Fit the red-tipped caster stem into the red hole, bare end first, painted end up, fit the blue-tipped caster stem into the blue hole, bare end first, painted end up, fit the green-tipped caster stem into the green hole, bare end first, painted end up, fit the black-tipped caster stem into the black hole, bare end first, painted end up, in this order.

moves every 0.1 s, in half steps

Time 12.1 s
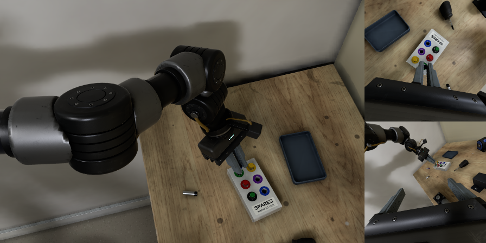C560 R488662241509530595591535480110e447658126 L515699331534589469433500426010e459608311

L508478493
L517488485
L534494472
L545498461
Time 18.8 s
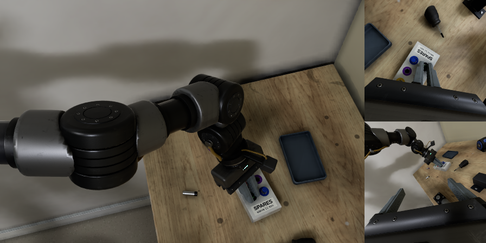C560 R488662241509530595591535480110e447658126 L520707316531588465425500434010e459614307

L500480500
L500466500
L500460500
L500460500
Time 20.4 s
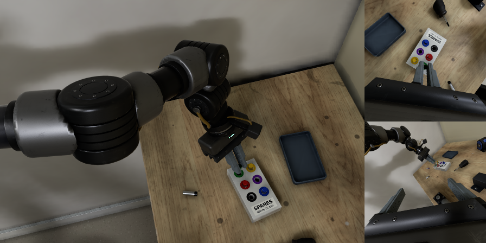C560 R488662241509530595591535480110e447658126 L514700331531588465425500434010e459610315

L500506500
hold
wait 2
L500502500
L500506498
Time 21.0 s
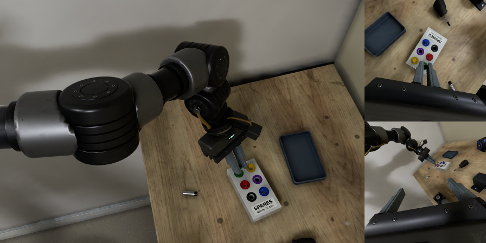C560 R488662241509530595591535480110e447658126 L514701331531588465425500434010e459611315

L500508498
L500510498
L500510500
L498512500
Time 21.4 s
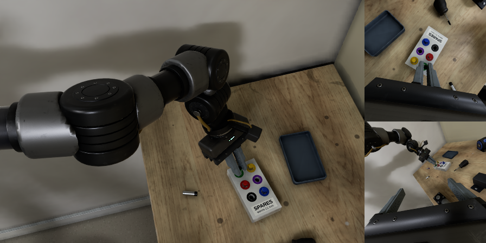C560 R488662241509530595591535480110e447658126 L514703331531588465425500434010e459612315

L500510500
L500510500
L500510500
L500510500
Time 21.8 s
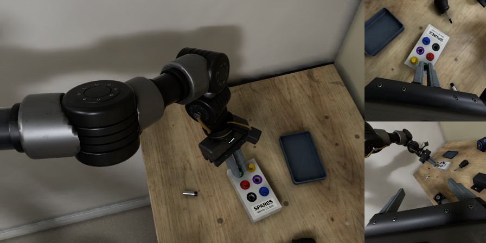C560 R488662241509530595591535480110e447658126 L514705331531588465425500434010e459614316

L500510500
L498510500
L498508500
hold
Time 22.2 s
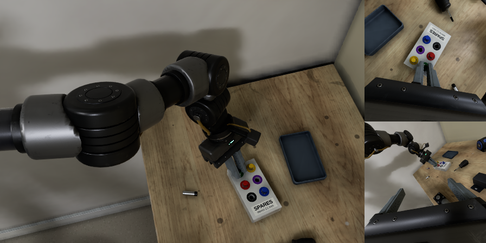C560 R488662241509530595591535480110e447658126 L514707331531588465425500434010e459615316

L500502500
hold
hold
L500502500500500500511
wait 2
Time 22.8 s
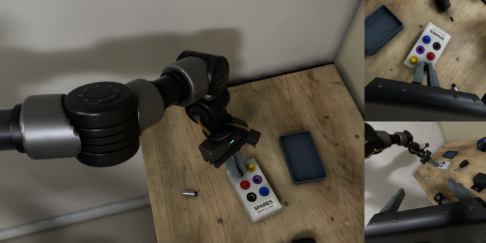C560 R488662241509530595591535480110e447658126 L514707331531588465425500434017e459615316

hold
L500492500
L500476500
L492464499503494508500
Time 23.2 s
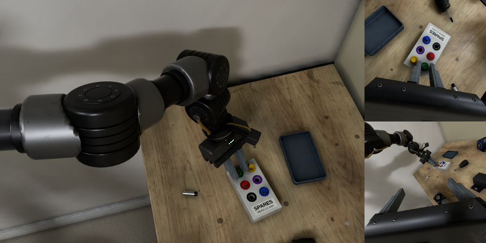C560 R488662241509530595591535480110e447658126 L514705331531588465425500433021e459614315

Re500500502 L479460493506482526500e502456478
L463466487509472541500e502456466
L446478480514466549500e499456458
L434494477518462553500e498468450
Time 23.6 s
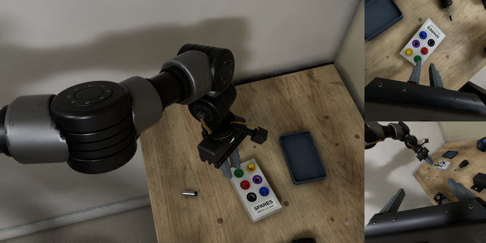C560 R488662241509530595591535480110e447658126 L508699328514595474439488422021e459605309

L432502475522460551500e496482448
L432512475526460550500e498498450
L434520477529460548500e497508462
L445530482531462544500e501516484
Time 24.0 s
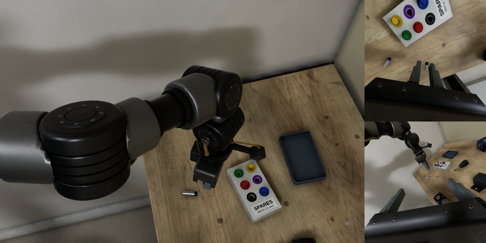C560 R488662241509530595591535480110e447658126 L494701324486599491468487406021e458604300

L457540487531466538500e500536504
L475540494526474528500e503546518
L486538499515484517500
L496526502507494508500
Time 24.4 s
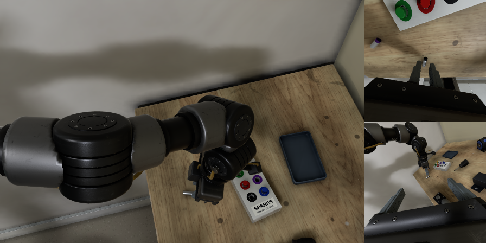C560 R488662241509530595591535480110e447658126 L488708322468595503487499401021e459611302

hold
L498504500
L500500500
hold
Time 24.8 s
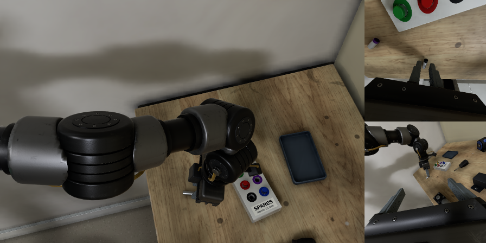C560 R488662241509530595591535480110e447658126 L488710322466594504488500401021e459613303

hold
hold
hold
L498510500500498500500
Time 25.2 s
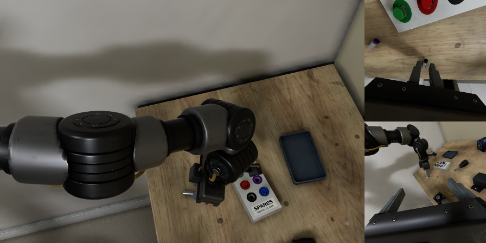C560 R488662241509530595591535480110e447658126 L488710322466594504488500401021e459613303

L498518498
L500524500
L502520500
L500516500
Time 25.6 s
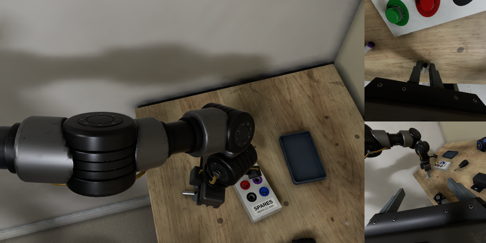C560 R488662241509530595591535480110e447658126 L488714322466594503489500401021e459616305

L500508498
hold
L500502500
L500502500500500498479
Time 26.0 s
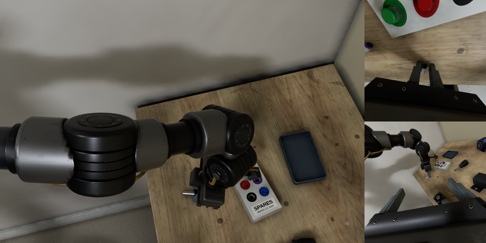C560 R488662241509530595591535480110e447658126 L488715322466594503489500401021e459617305

hold
hold
hold
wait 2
L500486500
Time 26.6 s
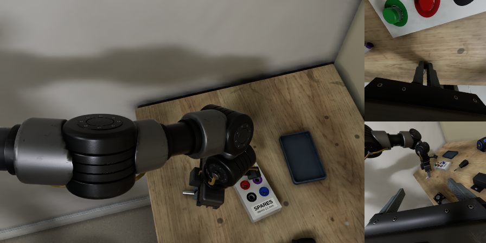C560 R488662241509530595591535480110e447658126 L488715322467594504489500401010e459617304

L500472498498500496500
L506462498487504483500e500442468
L508462493478510469500e496418466
L512458493471514458500e494408478
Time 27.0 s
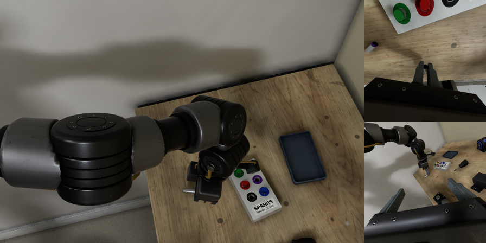C560 R488662241509530595591535480110e447657126 L489709321477597496486493401010e458607299

L516454493471514452500e493420488
L524456494470514450500
L536454493472514448500
L540464493472514448500
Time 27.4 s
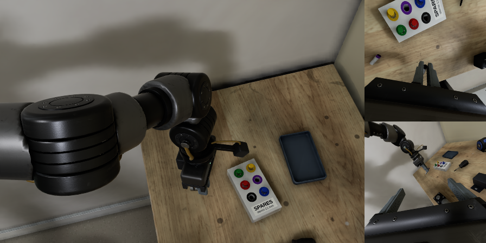C560 R488662241509530595591535480110e447658126 L494700320510597477471481406010e457594299

L548468493474514446500
L552476492476512446500
L556482492478512443500
L558488492480510441500
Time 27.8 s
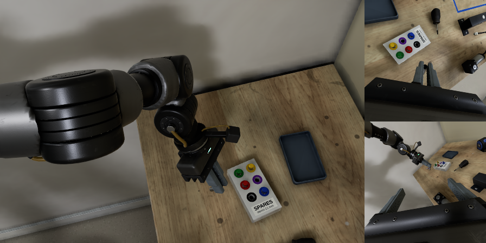C560 R488662241509530595591535480110e447658126 L504694318541582460455480413010e458593308

L558492494482508441500
L556498494482508441500e501560576
L552502494484506441500e500574578
L544510497486504443500e495590567
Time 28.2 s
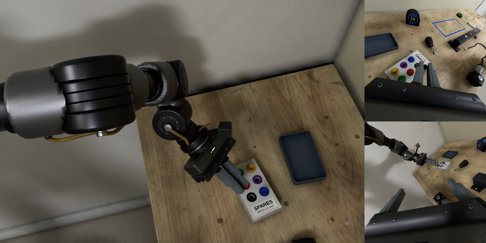C560 R488662241509530595591535480110e447658126 L515694317566555449444491418010e459604322

L532516500488502451500e491596547
L518524499494500468500e490582527
L506526498e494554502
L500520496e497530492
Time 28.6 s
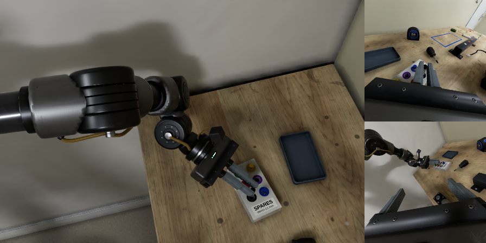C560 R488662241509530595591535480110e447658126 L520697317577535446443500418010e457619328

Le499520490
hold
L500500500
hold
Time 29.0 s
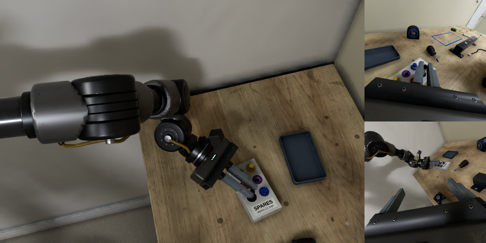C560 R488662241509530595591535480110e447658126 L520699316577535446443500418010e457621327

hold
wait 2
L502502500
L502504500e499510492
L502508500e499514490
